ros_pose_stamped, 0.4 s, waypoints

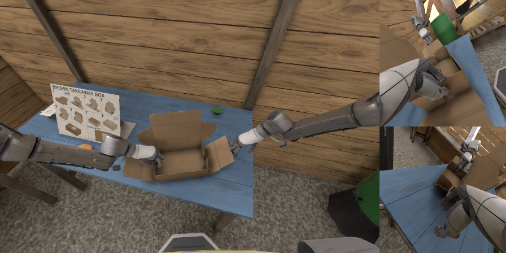R 522 -288 82, 0 -3 -100, -5 100 -3, 52, tips 13 16 134, 25 85 135, 7 83 135, -11 87 131. L 493 145 52, -1 -19 -98, -12 97 -19, 0, tips 18 -46 134, 26 -58 131, 5 -60 131, -11 -34 101. Base. Camera 130 -5 765, 65 -3 -76, -5 -100 0
right_pose: {position: {x: 0.5218, y: -0.2880, z: 0.0824}, orientation: {x: -0.027, y: 0.999, z: -0.017, w: 0.000}}
right_gripper: {position: 0.0520}
right_thumb: {thumb_x: 0.0129, thumb_y: 0.0158, thumb_z: 0.1337}
right_index: {index_x: 0.0250, index_y: 0.0855, index_z: 0.1352}
right_middle: {middle_x: 0.0069, middle_y: 0.0825, middle_z: 0.1348}
right_ring: {ring_x: -0.0114, ring_y: 0.0866, ring_z: 0.1313}
left_pose: {position: {x: 0.4930, y: 0.1454, z: 0.0524}, orientation: {x: 0.058, y: -0.994, z: 0.096, w: 0.012}}
left_gripper: {position: 0.0000}
left_thumb: {thumb_x: 0.0178, thumb_y: -0.0456, thumb_z: 0.1336}
left_index: {index_x: 0.0265, index_y: -0.0583, index_z: 0.1309}
left_middle: {middle_x: 0.0054, middle_y: -0.0600, middle_z: 0.1307}
left_ring: {ring_x: -0.0112, ring_y: -0.0343, ring_z: 0.1010}
base: {forward: 0.0000, left: 0.0000, turn_left: 0.000}

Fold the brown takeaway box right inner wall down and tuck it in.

right_pose: {position: {x: 0.5175, y: -0.2420, z: 0.0992}, orientation: {x: -0.027, y: 0.999, z: -0.020, w: 0.000}}
right_gripper: {position: 0.0545}
right_thumb: {thumb_x: 0.0128, thumb_y: 0.0162, thumb_z: 0.1336}
right_index: {index_x: 0.0250, index_y: 0.0852, index_z: 0.1352}
right_middle: {middle_x: 0.0066, middle_y: 0.0884, middle_z: 0.1357}
right_ring: {ring_x: -0.0114, ring_y: 0.0867, ring_z: 0.1312}
left_pose: {position: {x: 0.4924, y: 0.1469, z: 0.0429}, orientation: {x: 0.059, y: -0.993, z: 0.097, w: 0.019}}
left_thumb: {thumb_x: 0.0246, thumb_y: -0.0763, thumb_z: 0.1185}
left_index: {index_x: 0.0223, index_y: -0.0443, index_z: 0.1239}
left_middle: {middle_x: 0.0054, middle_y: -0.0420, middle_z: 0.1181}
left_ring: {ring_x: -0.0113, ring_y: -0.0387, ring_z: 0.1071}
base: {forward: -0.0001, left: -0.0004, turn_left: 0.000}
